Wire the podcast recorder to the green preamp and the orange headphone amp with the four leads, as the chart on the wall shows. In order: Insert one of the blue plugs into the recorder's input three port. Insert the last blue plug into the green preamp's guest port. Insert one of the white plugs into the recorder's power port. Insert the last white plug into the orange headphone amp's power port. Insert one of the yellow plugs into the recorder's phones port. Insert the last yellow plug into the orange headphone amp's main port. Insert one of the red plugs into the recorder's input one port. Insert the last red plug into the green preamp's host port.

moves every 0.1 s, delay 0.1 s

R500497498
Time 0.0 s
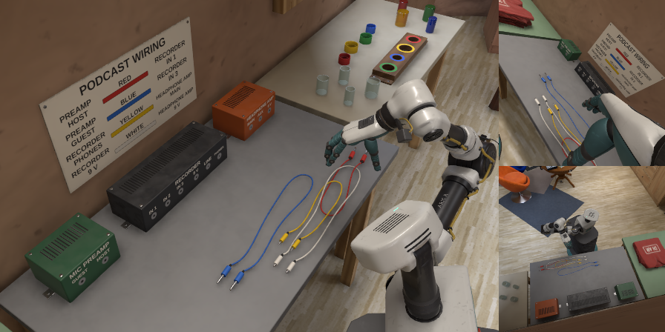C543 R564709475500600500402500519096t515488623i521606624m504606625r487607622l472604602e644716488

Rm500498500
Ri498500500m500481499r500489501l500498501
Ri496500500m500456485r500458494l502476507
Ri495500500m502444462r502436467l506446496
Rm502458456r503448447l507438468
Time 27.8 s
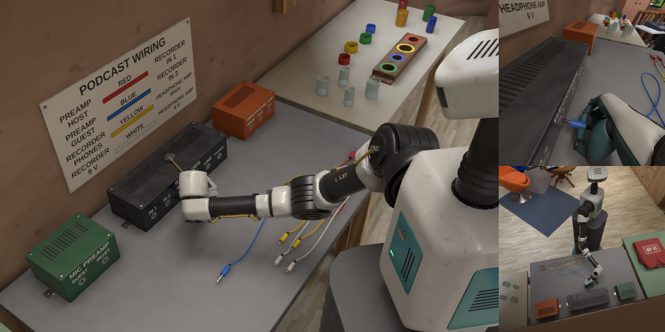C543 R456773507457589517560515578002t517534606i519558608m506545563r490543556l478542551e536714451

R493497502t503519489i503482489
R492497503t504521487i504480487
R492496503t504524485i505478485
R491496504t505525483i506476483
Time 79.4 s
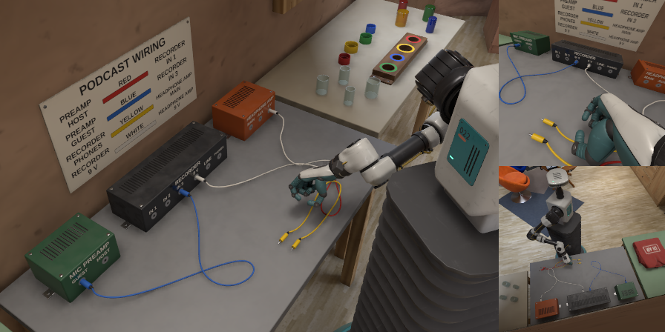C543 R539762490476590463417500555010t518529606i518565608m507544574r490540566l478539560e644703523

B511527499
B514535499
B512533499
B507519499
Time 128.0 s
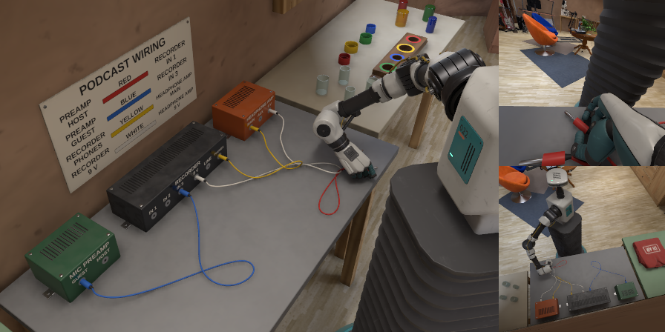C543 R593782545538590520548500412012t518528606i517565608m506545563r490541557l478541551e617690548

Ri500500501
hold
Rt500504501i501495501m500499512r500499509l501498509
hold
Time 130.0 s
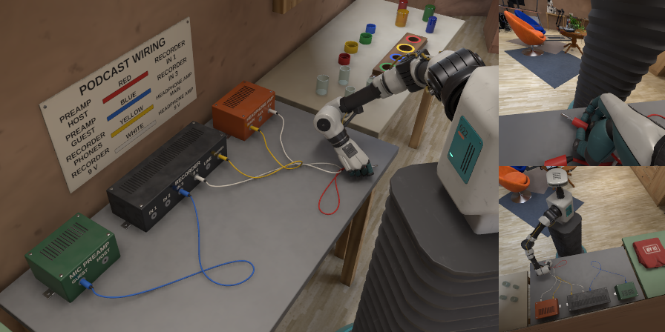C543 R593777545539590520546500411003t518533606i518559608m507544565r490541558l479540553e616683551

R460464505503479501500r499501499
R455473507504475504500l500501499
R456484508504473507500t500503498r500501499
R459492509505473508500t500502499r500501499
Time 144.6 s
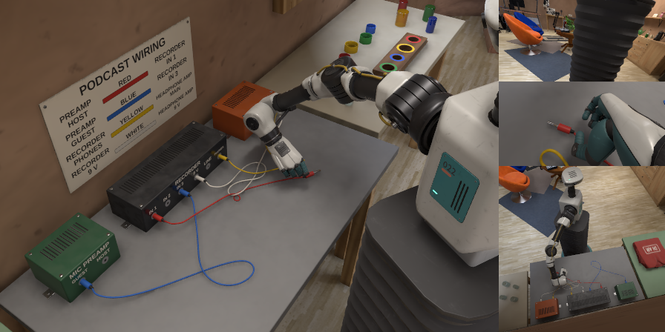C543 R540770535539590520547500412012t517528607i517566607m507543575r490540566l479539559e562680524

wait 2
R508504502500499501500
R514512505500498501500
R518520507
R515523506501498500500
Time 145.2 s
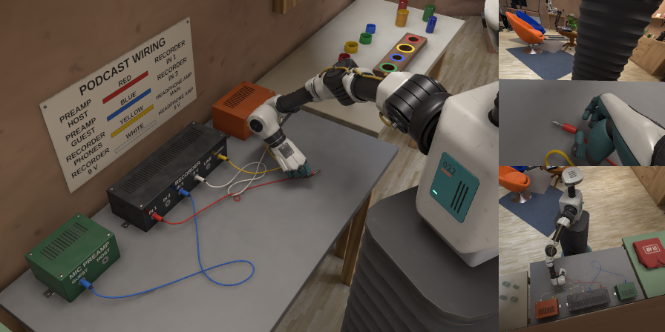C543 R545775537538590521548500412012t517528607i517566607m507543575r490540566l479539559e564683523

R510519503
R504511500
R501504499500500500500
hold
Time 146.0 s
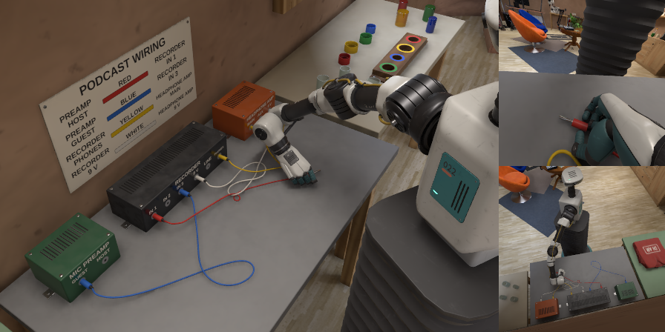C543 R547781539538590521549500413006t517532607i518562608m507543575r490540566l479539559e564689519

Ri500495500
Ri500495500
Rt500502500i501495500
Rt500500499i500498499m500500499
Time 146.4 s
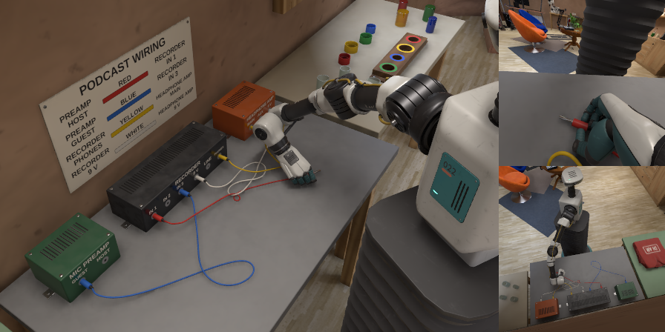C543 R547781538538590521549500413004t517532607i518559608m507543575r490540566l479539559e564689519

Rt501504497i501496497m500500497r500500498l500500498
Rt501507495i501493495r500500497
Rm500500497l501500497
Rt501508497i502492497m500500497r500500497
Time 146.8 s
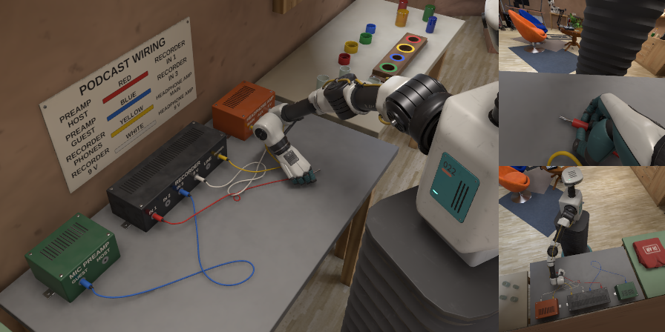C543 R547781539538590521549500413002t518534605i518558607m507543572r490540563l479539557e564689519

Rm500500497r500500497l501501497
Rm500500497
Ri501491496m500500497r500500497l500500498
Rm500500497l500500498
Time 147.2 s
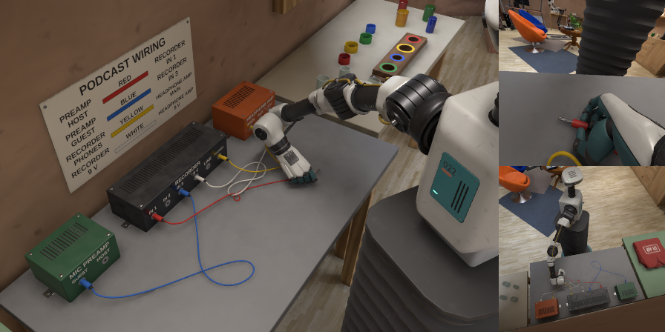C543 R547781539538590521549500413002t518534606i520558608m507543568r491540560l479540554e564689519

Rm500500497r500501497l500500498
R500492498
R500483498i501492495m500501498l500501499
R493473496500497499500m500501498r499501499l500501499
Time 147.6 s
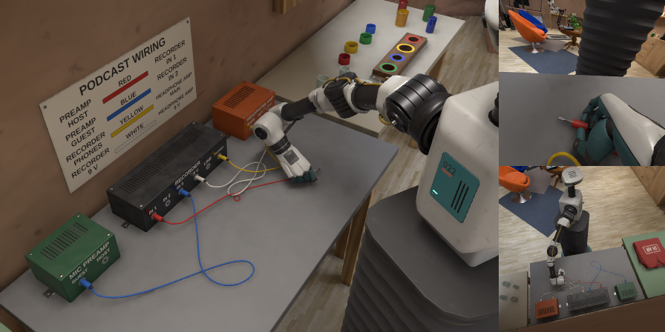C543 R547779538538590521549500413002t518534606i519558608m507544565r491541557l479540552e565686521

R480465493500492498500
R466465488500486498500
R457471483501481499500m500501499r500501499l500501499
R455481481502477501500
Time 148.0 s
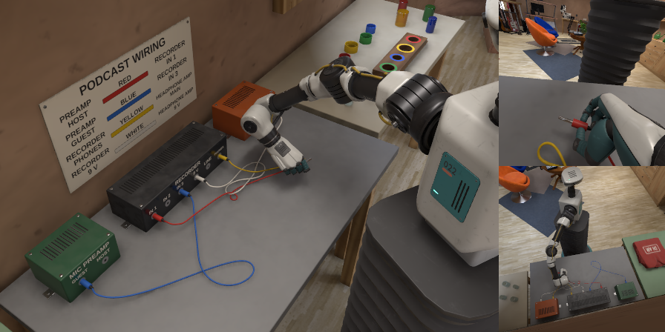C543 R532766534533589530567500426003t518534606i519558608m507545563r490542556l478541551e559679523

R458490481504475505500
R464496482504475508500
R469498482503475509500
R471498483503476509500t501509496i501491495r500501500
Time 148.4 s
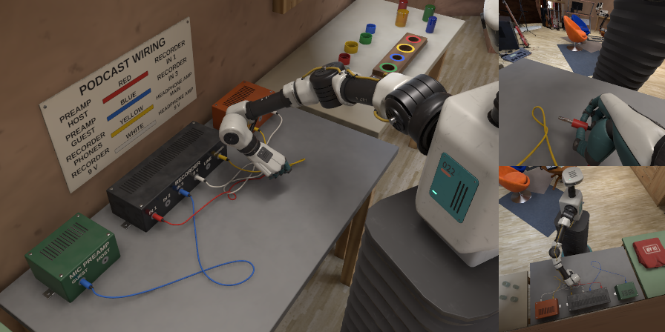C543 R517764528511590543589511455003t518534606i519558608m507545562r490542556l478542551e554681520

R472498485503477510500
R477498488503481508500
R484497491502486506500
R491498493501492504500
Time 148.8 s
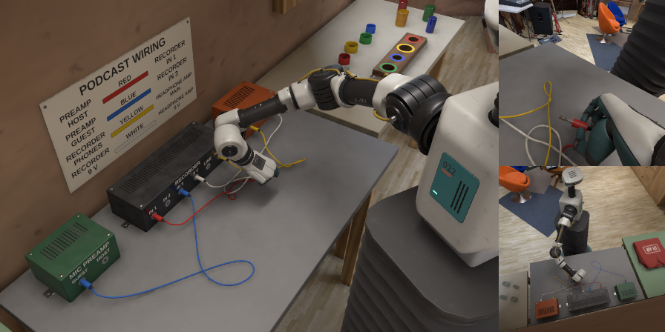C543 R507764523490588546595522478003t518534606i518558608m507545562r490543556l478542551e553682519

hold
R500498499500499500500
hold
hold
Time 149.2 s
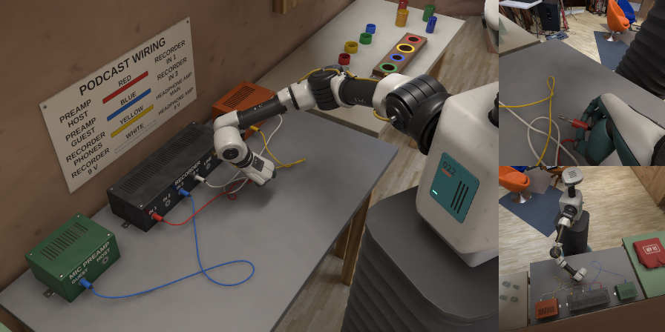C543 R506764523489588546595523480003t518534606i518558608m507545562r490543556l478542551e553682519

hold
hold
R501499499
R501499500
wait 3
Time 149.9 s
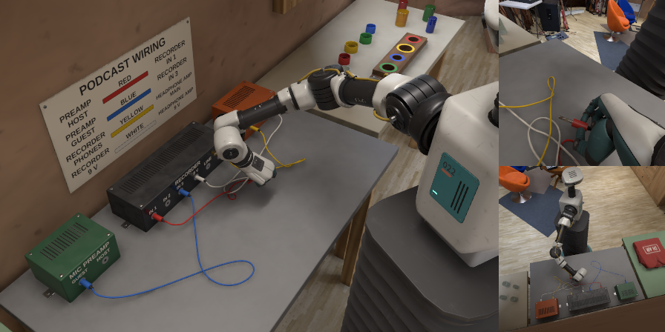C543 R507764524489588546595522480003t518534606i518558608m507545562r490543556l478542551e553682519

B503501503
B510504513
B521508528
B532513541
B540516550
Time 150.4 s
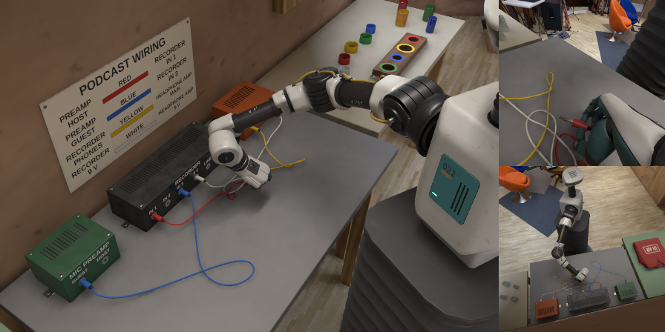C543 R494764511485588545596523487003t518534606i518558608m507545562r490543556l478542551e539683508

B544518556
B545518557
B541517553
B534514545
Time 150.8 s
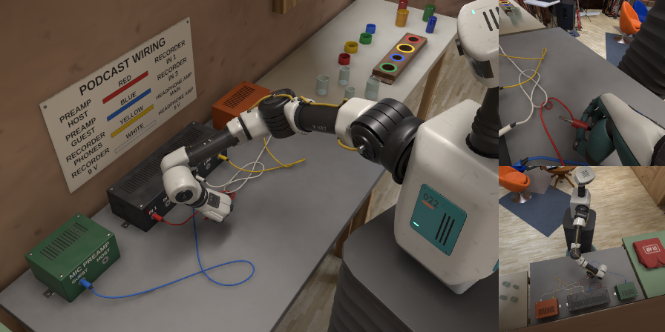C543 R465764474479588542597522502003t518534606i518558608m507545562r490543556l478542551e512682481

B524510532
B514506518
R503499503
hold
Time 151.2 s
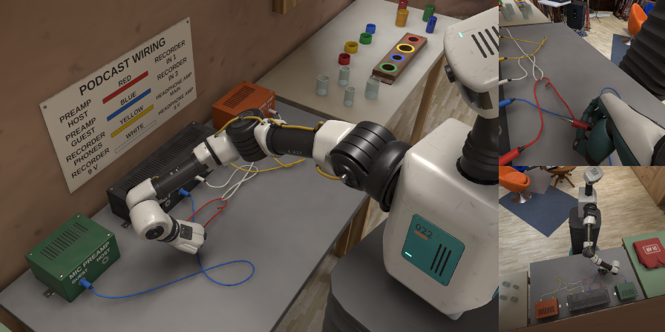C543 R457764459476588541597522509003t518534606i518558608m507545562r490543556l478542551e503682469

hold
Ri502490494
hold
hold
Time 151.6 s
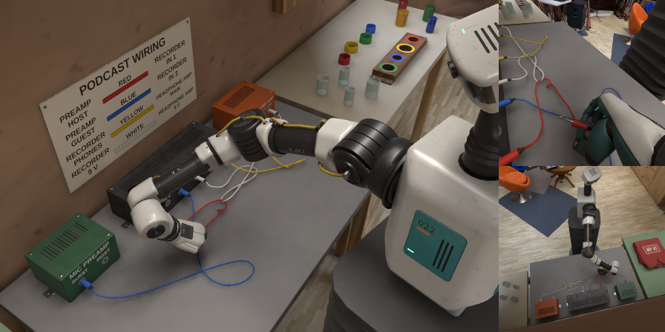C543 R458764461476588540597523508003t518534606i518558608m507545562r490543556l478542551e503682469

hold
hold
hold
R495499496499496501500
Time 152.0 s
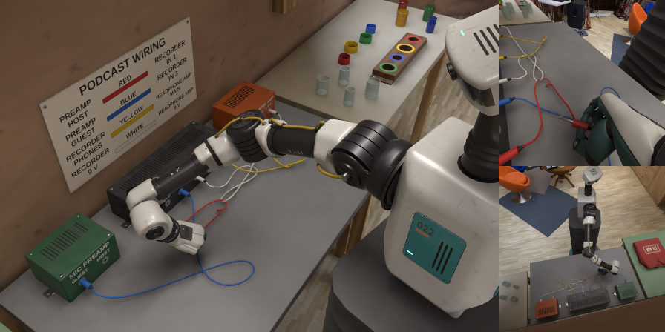C543 R458764460476588541597522509003t518534606i518558608m507545562r490543556l478542551e503682469

R488499491498491502500
R479499484497484504500
R472499479497479506500
R467500475496476506500
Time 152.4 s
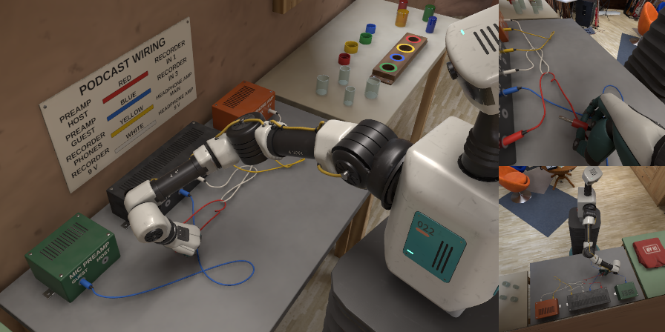C543 R451765456467588533594527523003t518534606i518558608m507545562r490543556l478542551e502685467

R466501475496475506500
R465501474497474506500
R465502474497474507500
R465504473497474507500
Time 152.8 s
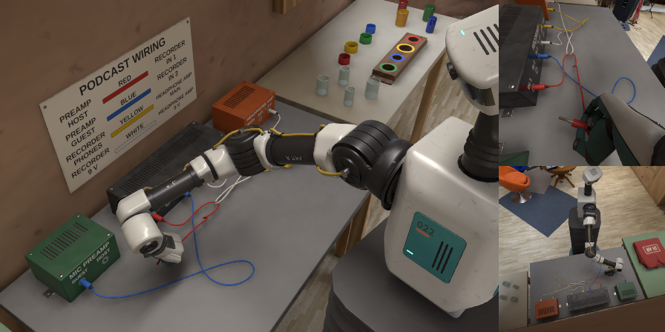C543 R434766443449585511574537556003t518534606i518558608m507545562r490543556l478542551e501690461

R467506476497476506500
R470510485498483505500
R474514496499489503500
R482513502
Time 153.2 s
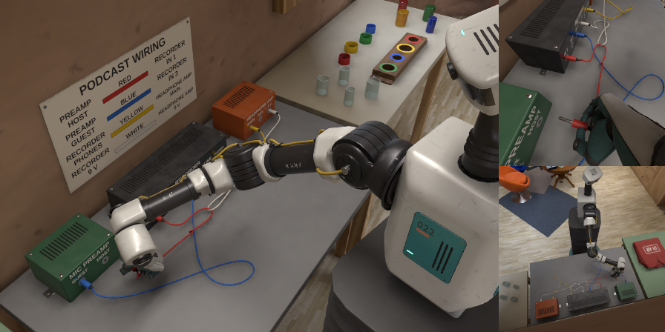C543 R421770437443582494555543572003t518534606i518558608m507545562r490543556l478542551e500696454

R490508504
R496503502500500501500
hold
hold
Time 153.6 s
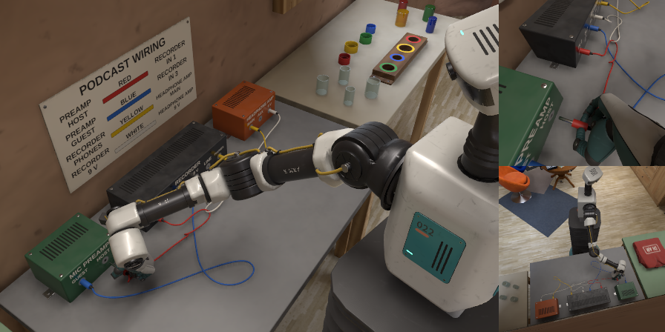C543 R418773438443582493553543573003t518534606i518558608m507545562r490543556l478542551e499697452

hold
R497497502501500501500
R494497505
R493497505501500501500
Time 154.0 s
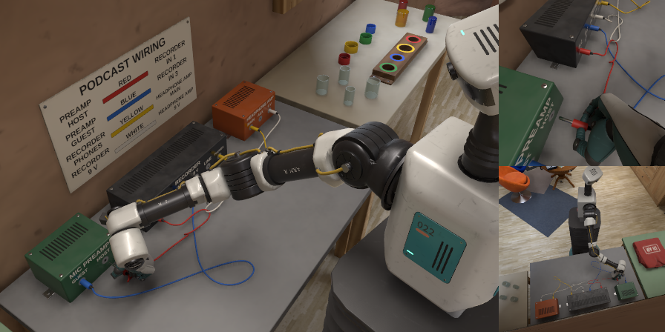C543 R416773439442581494553543573003t518534606i518558608m507545562r490543556l478542551e499697451

R494498504
R495498503
R496498503
R497498501
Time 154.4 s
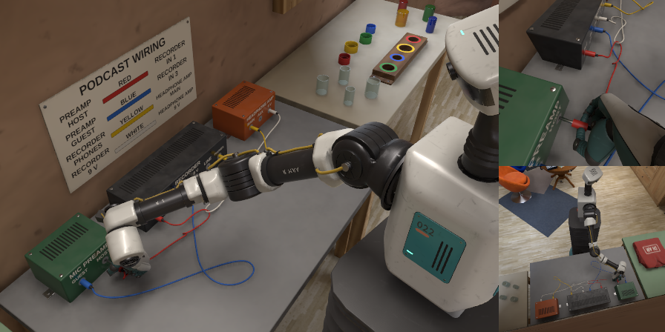C543 R414773441442581494553543573003t518534606i518558608m507545562r490543556l478542551e498696450

hold
hold
hold
R501498500t502515493i504485490m500499501l500500501
R500498501t503523486i505478483
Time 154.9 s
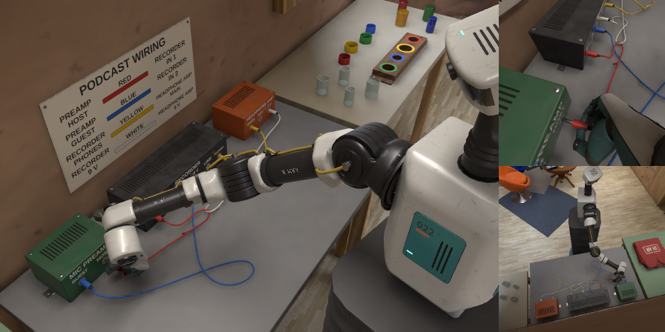C543 R413773441442581494553543573003t518534606i518558608m507545563r490543556l478542551e497696450

R498498502t503524485i505478482
R496497502t504525484i506477482
R496497503t503524486i505478483m500501499l500500499
R495497504t503519490i504481487r499501499
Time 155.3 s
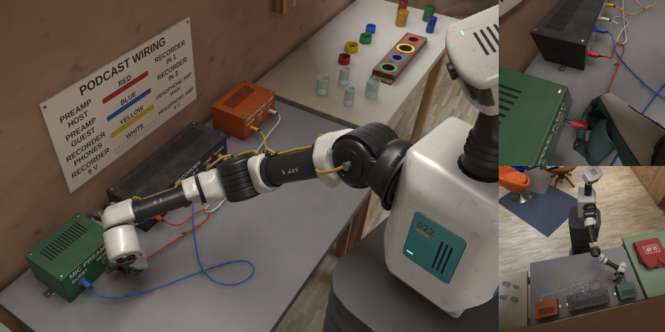C543 R412773442442581494553543573002t517534606i518558607m507545563r490543556l478542551e497696449

R494497504t504521488i505479485
R492497505t505524485i506477482
R492497505t505525484i506476481
R493497505
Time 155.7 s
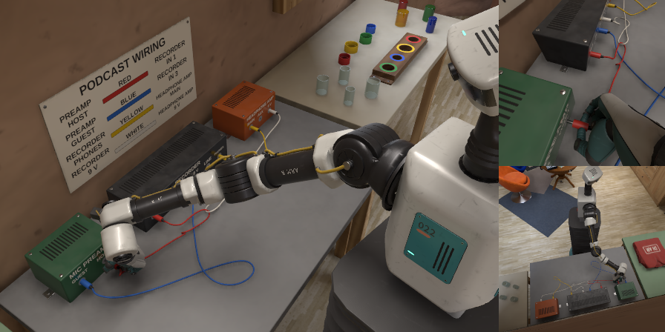C543 R410773443442581494553543573002t516535606i518558607m507545562r489544556l478542551e496696447

R492496506
R490496507t506524485
R488496508t506524484i506476483
R488495509
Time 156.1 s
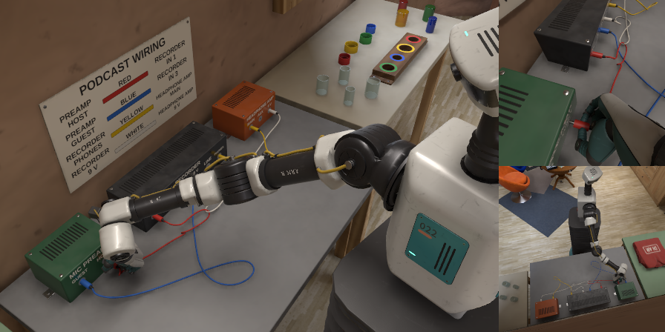C543 R409773443442581494553543573001t514535605i518558607m507545562r489544556l478542551e494696446

R488495509
R491495508
R493495506
hold
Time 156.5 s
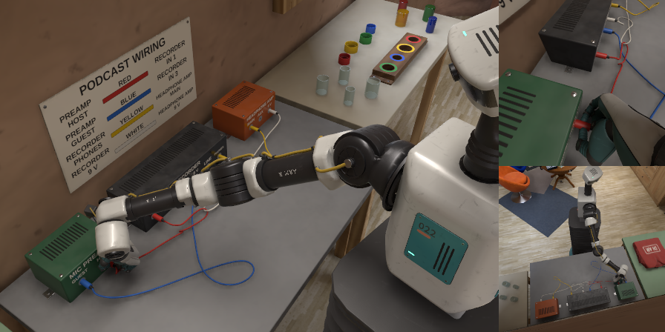C543 R407773444442581494553543573001t514536605i518558608m507545562r489544556l478542551e493695444

hold
R496496505t505519489i504481488
R498497503t502507497i502493497
R499497502t500499500i500501500
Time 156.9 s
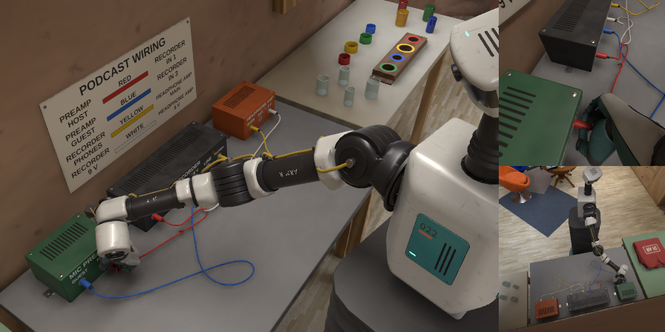C543 R407773444442581494553543573001t514535605i518558608m507545562r489544556l478542551e493695445

R501497501t500496501i499503500
R505491499t500495500i499504499
R510483495500500500500t502498500i500502500m500499503r500499502l500499501
R520473487t501492500i499508500m500499505r500498504l501498504
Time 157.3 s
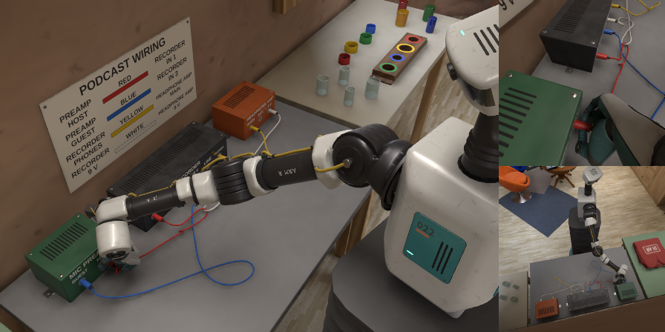C543 R408771445441581495553543573008t513531606i518562608m507545562r489544556l478542551e495695448

R529467481t501484504i498517501m500498507r501497506l501499503
R535463477t500486502m500499507r500499503l501499505
R536463476t501490502m499500506r501498504
R536464477r500498503l500500503
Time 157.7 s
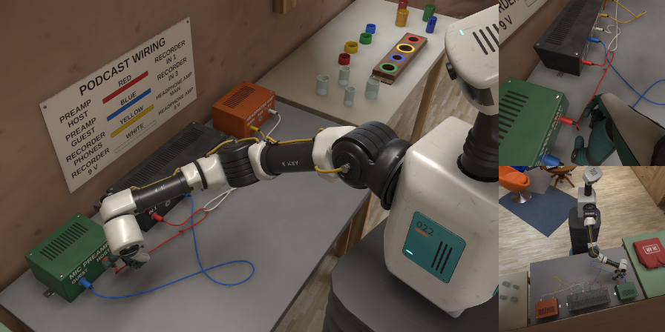C543 R419758437441581495553544573029t514517608i516578609m507543571r490541561l478540555e499687461

R532467479m500500502r500499503l500500502
R525473483m500500501r500500502
R517482488m500500501l500500502
R508490493r500500502
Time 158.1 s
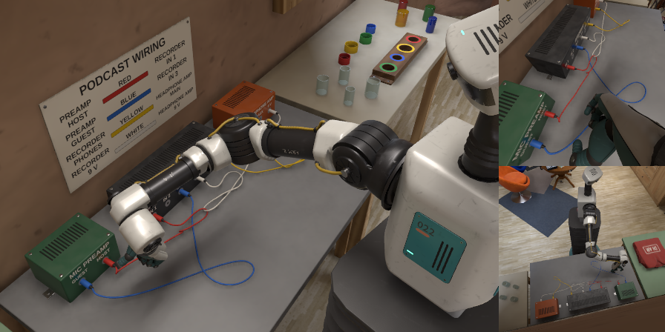C543 R432746429441581494553544573032t515514609i516579608m506544574r490540564l478540558e498679466

R503496497l501500501
Rr500501501l501499501
hold
hold
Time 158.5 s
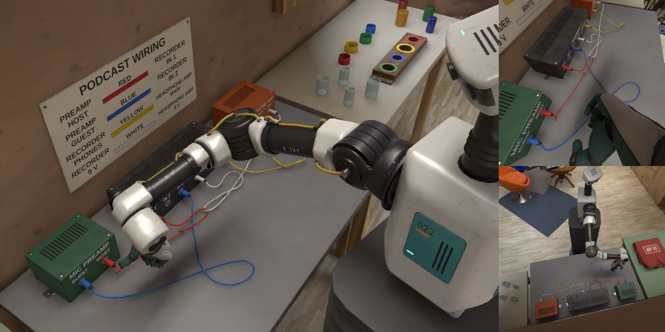C543 R432746428441581494553543573032t515514609i516579608m506544574r490540566l479539560e498678466

hold
hold
R500498499
hold
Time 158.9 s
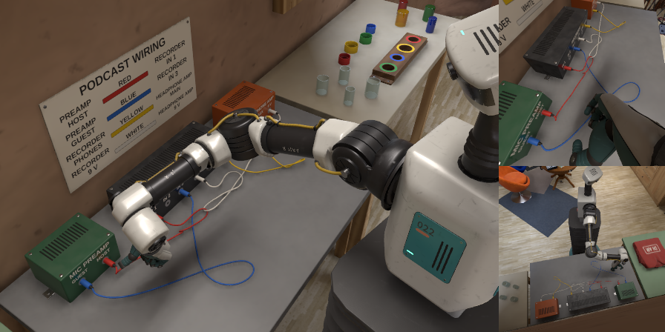C543 R432745428441581494553543573032t515514609i516579608m506544574r490540566l479539560e498678466

R500498499
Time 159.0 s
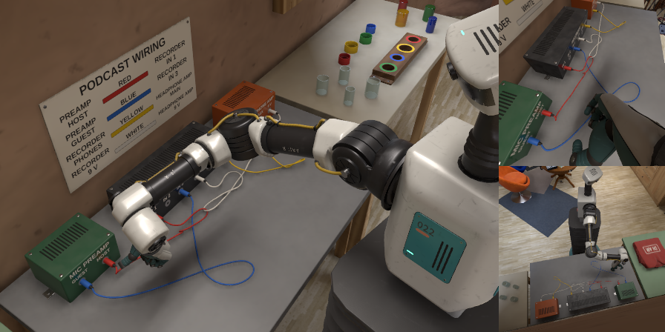C543 R432745428441581494553543573032t515514609i516579608m506544574r490540566l479539560e498679466

hold
hold
hold
hold
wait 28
done
